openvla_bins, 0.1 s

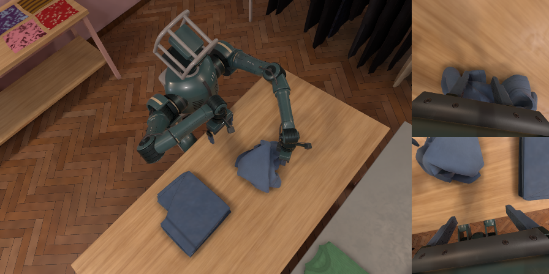R 68 -22 1273, 12 48 87, -68 68 -28, 110. L 375 100 1370, 14 49 86, -36 83 -42, 50. Base. Camera 2135, -12 -48 -87

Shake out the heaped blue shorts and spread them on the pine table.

128 128 128 128 128 128 255 128 129 130 128 127 126 115 128 128 128
